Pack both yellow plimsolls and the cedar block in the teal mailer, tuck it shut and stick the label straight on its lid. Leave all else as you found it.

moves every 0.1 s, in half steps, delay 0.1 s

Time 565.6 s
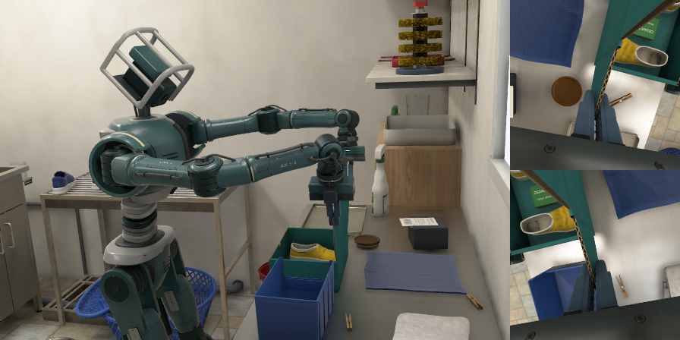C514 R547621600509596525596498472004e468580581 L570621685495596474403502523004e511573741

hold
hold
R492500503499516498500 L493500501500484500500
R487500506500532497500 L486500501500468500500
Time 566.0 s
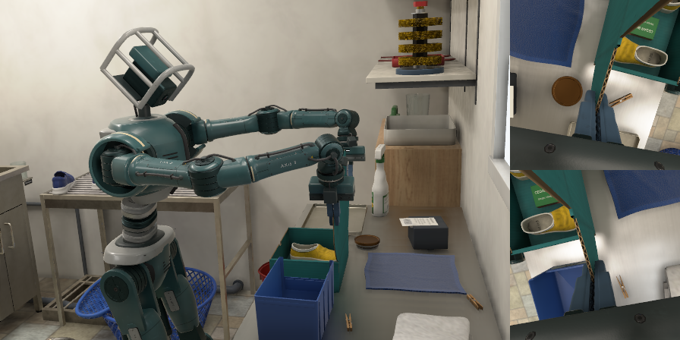C514 R547621600509597525596498471002e469580581 L570621685496596474402501522002e510573741

R482500509502542499505 L480500501500458500505e492490545
R482500512502544499500 L477500500500456500500e494484538
R483500514502546499500 L478500497500454500500
R482500516502546499500e477496475 L476500496500454500500
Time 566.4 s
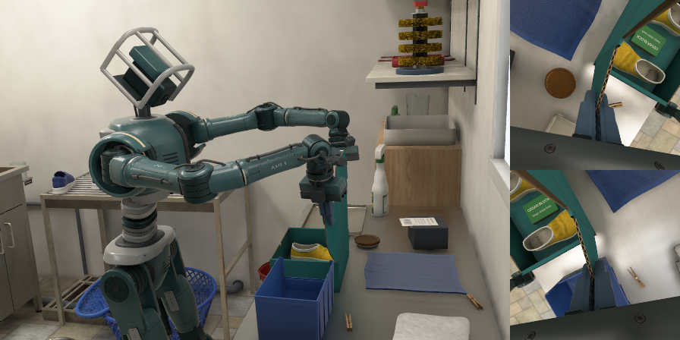C514 R543621601517596521583498444002e463582574 L566621686504596473400502492002e509571750

R484502518502546499500 L475500494499454498500
R482502519502546496500 L474500493499454498500
R482502522501546494500 L475502491498456497500
R482504522502544493500 L474502490498456494500e491480517
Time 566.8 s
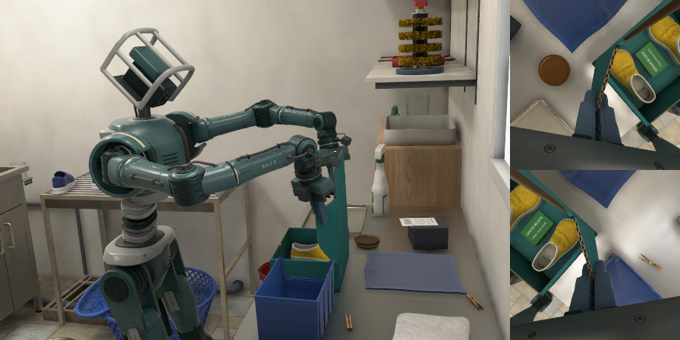C514 R540621605525596514559497419002e458581568 L560621685514596475409503459002e507569757

R483506524501544492500 L473504488495456491500
R483506526503544490500 L473504488494456492500
R483508526501544489500 L474506487493458491500
R483508526503542488500 L474506487493458491500
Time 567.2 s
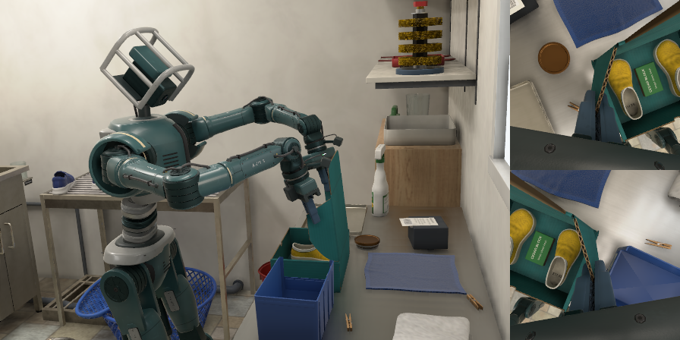C514 R536622609535594505529495404002e455582566 L555622683527594478427505432002e505566761

R485508527504542486500 L475506484491458489500
R487510526504542486500 L476506483490458490500
R487512526505540483500 L476508483489458489500e503492488
R485514527505538481500 L475512484488460484500e505496483
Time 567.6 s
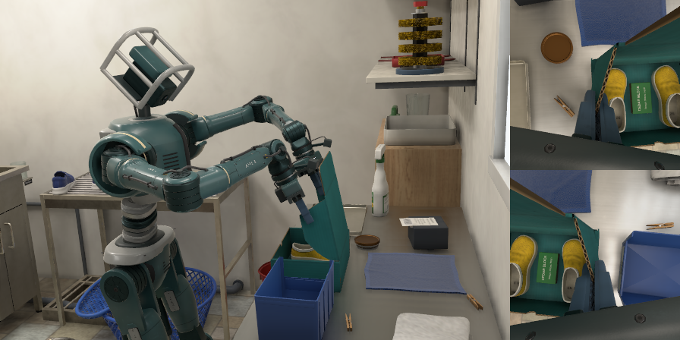C514 R532624614544590495497496400002e455584565 L549624680541590482453504412002e505565761

R481518528504536476500 L474516487485464481500e504500489
R480524526503532472500 L471522490483470475500e506510488
R476532521500524464500 L471530495482478468500e507524492
R471540518496514460500 L468536498483486462500
